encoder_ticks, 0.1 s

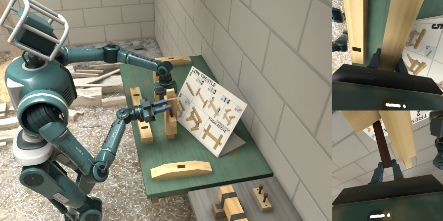R joints 29 17 -55 106 -57 -60 89, 563 -62 263, 99 -2 16, -2 98 22, 24. L joints 80 15 -84 55 80 -87 -52, 594 110 143, 0 0 -100, 100 -3 0, 36. Torso joints 404. Base. Camera 267 -1303 1220, 18 77 -61, 97 -23 0
2373,2247,1422,3249,1397,1365,3064,24,2961,2213,1089,2671,2961,1057,1462,36,404,0,0,2048

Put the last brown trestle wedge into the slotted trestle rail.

2403,2237,1437,3258,1535,1332,2977,0,2963,2209,1086,2667,2959,1052,1464,0,403,0,0,2048
